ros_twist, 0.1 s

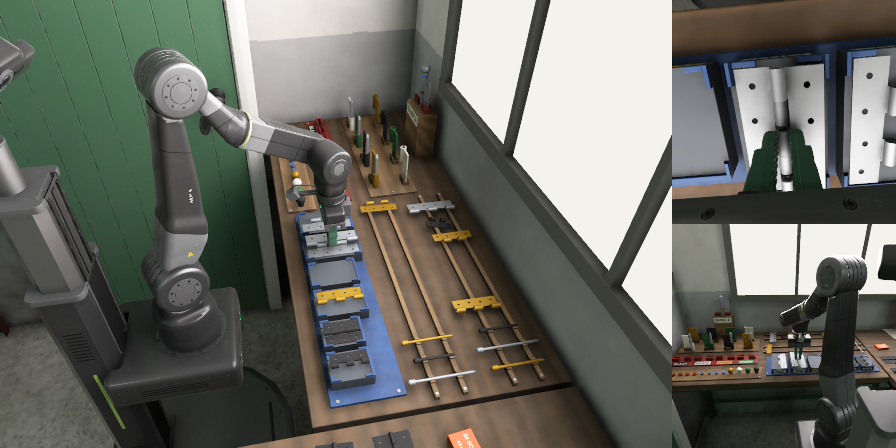R 423 90 50, 0 1 -100, 0 100 1, 11. Base. Camera 279 -835 881, 13 76 -64, 98 -18 -2

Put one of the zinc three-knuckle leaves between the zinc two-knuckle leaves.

twist: {linear: {x: -0.011, y: -0.003, z: -0.006}, angular: {x: 0.07, y: 0.02, z: 0.08}}
gripper: {position: 0.000}
cmd_vel: {linear: {x: 0.000, y: 0.000}, angular: {z: 0.00}}
